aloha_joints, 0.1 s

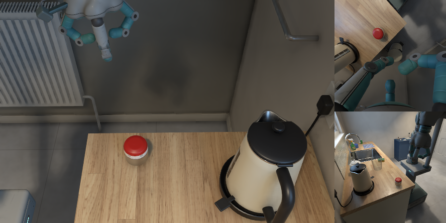R joints -61 9 3 79 -8 92 -42, 365 394 279, 10 -12 -99, -21 97 -14, 19, tips 0 0 179, 25 14 132, -25 14 132. Camera 486 -192 786, 2 64 -77, 100 -2 1
[-1.060, 0.160, 0.057, 1.384, -0.146, 1.600, -0.729, 0.10, 0.000, 0.000, 0.179, 0.025, 0.014, 0.132, -0.025, 0.014, 0.132]

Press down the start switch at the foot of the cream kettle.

[-1.013, 0.119, 0.089, 1.460, -0.241, 1.546, -0.877, 0.10, 0.000, -0.001, 0.179, 0.025, 0.014, 0.132, -0.025, 0.015, 0.132]
